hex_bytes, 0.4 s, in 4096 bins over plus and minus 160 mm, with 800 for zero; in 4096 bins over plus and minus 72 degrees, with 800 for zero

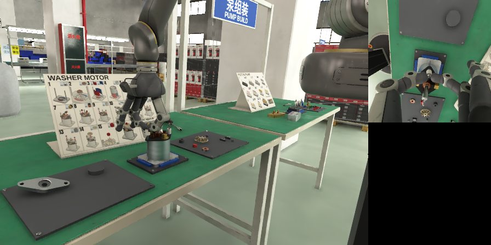R -105 214 748, 2 100 -1, -81 2 58, 5, tips 0 -16 158, 30 98 176, 0 12 160, -30 96 176. Base. Camera 328, 1 24 97, 100 -5 0

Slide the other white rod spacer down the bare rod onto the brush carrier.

7FB807873800800800FFF800800800800800800800800800800800800800800800
